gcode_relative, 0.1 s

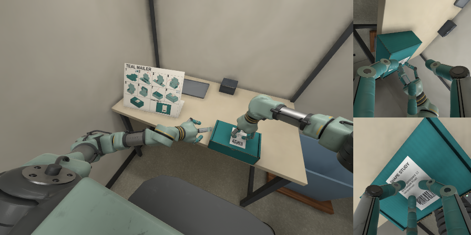R 618 -86 98, 15 3 -99, -96 -23 -15, 30, tips 0 -23 147, 20 11 146, -20 11 147. L 519 90 159, 75 -46 -47, 61 76 22, 60, tips 0 38 147, 33 -19 146, -33 -19 147. Base. Camera 100 35 676, 62 29 -73, 42 -91 0

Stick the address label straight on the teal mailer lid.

T1 G91 G1 X-4.4 Y-0.5 Z-7.3 A0.0 B0.0 C0.0 S30.6
T2 G91 G1 X-0.7 Y0.0 Z0.4 A0.0 B0.0 C0.0 S59.6
